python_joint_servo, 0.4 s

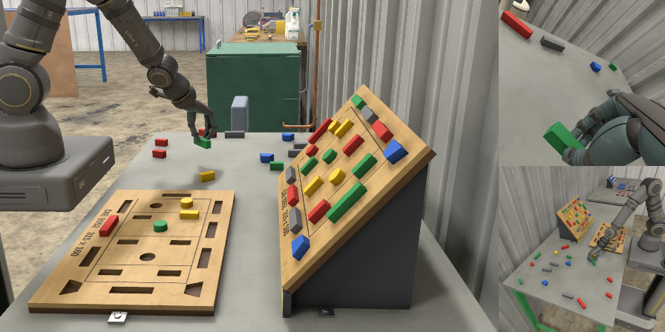R joints -14 19 22 129 45 -4 -52, 387 261 77, 0 0 -100, 77 64 0, 11, tips 13 28 104, 17 51 105, 4 51 105. Torso joints 593. Base. Camera 564 -933 433, -4 94 -34, 100 4 -1
arm.servo_j([-0.251, 0.324, 0.388, 2.244, 0.780, -0.072, -0.909])
arm.gripper.move(0.011)
arm.move_thumb(0.013, 0.028, 0.104)
arm.move_index(0.017, 0.051, 0.105)
arm.move_middle(0.004, 0.051, 0.105)
torso.move(0.593)
base.move(0.000, 0.000, 0.000)

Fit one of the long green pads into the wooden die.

arm.servo_j([0.313, 0.261, 0.664, 2.383, 0.546, -0.110, -0.730])
arm.gripper.move(0.000)
arm.move_thumb(0.014, 0.042, 0.099)
arm.move_index(0.017, 0.041, 0.102)
arm.move_middle(0.004, 0.046, 0.103)
